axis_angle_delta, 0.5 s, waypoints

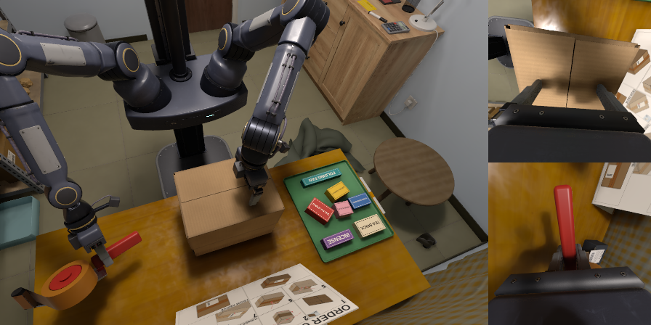R 585 -353 141, 59 10 -80, 73 35 59, 22. L 529 69 236, 0 -9 -100, 100 1 0, 109. Base. Camera 838 -96 918, -47 23 -85, 34 94 7

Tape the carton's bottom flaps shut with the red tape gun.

right position: 0.8 2.2 3.4; rotation: 0.61 -0.36 -0.70 21.0; gripper: 0.0
left position: -0.2 0.0 -0.6; rotation: -0.74 -0.11 -0.67 0.1; gripper: 11.0
base: 0.0 0.0 0.0
